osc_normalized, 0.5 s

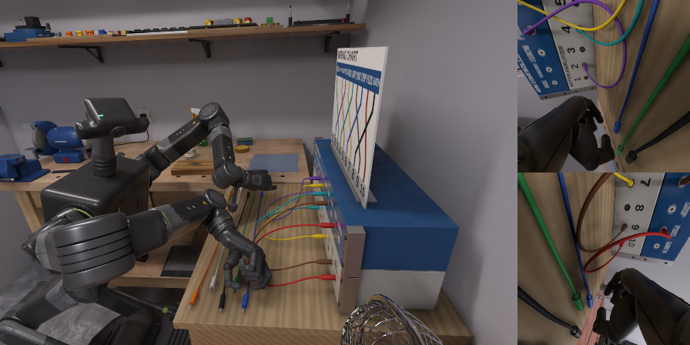R 529 -264 32, 1 -81 -59, 100 2 -1, 12, tips 17 28 107, 17 66 108, 6 43 74, -10 41 66, -21 39 59. L 527 228 31, -4 81 -59, -100 -4 1, 12, tips 17 -28 106, 17 -66 108, 7 -44 74, -10 -40 66, -22 -39 59. Base. Camera 612 -694 513, -9 91 -41, 100 8 -4

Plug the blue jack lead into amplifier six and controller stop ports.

[-0.001, 0.002, -0.160, -0.004, -0.011, -0.025, 0.75, 0.000, 0.000, 0.000, 0.000, 0.000, 0.000, 0.000, 0.000, 0.000, 0.000, 0.000, 0.000, 0.000, 0.000, 0.000, -0.004, 0.000, -0.161, -0.003, -0.001, 0.047, 0.75, 0.000, 0.000, 0.000, 0.000, 0.000, 0.000, 0.000, 0.000, 0.000, 0.000, 0.000, 0.000, 0.000, 0.000, 0.000, 0.000, 0.000, 0.000]
